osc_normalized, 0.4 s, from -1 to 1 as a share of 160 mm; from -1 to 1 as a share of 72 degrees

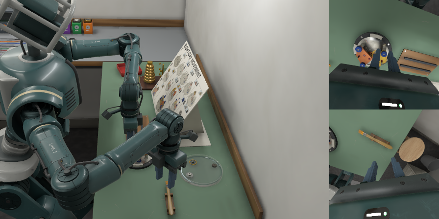R 400 -369 141, 0 0 -100, 56 -83 0, 40. L 329 -61 56, 0 0 -100, 4 100 0, 21. Base. Camera 202 -1179 935, 18 82 -55, 98 -19 5

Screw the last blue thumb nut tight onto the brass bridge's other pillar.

[0.000, 0.000, 0.000, 0.000, 0.000, 0.000, 0.28, 0.005, -0.004, -0.001, -0.003, 0.005, 0.279, 1.00, 0.000, 0.000, 0.000]
